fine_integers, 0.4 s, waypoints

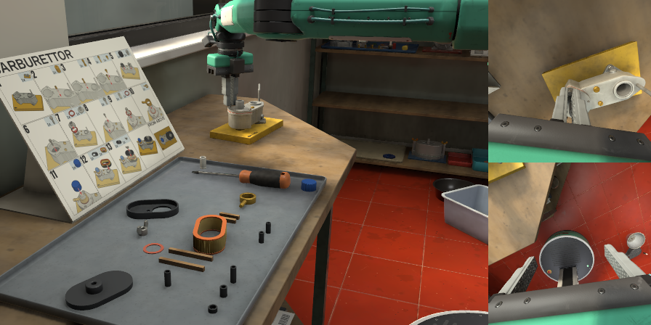R 487 -118 259, 0 0 -100, 0 -100 0, 110. L 754 143 94, 1 0 -100, -36 -93 0, 7. Base. Camera -62 1171 404, 56 -75 -34, -80 -60 1
48713,-11771,25877,31412,-13,-36,11000,75447,14322,9450,-30849,5810,-141,747,0,0,0

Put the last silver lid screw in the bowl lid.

48722,-11774,25875,31404,-14,-31,11000,75427,14314,9046,-30839,5845,-69,0,-6,2,0
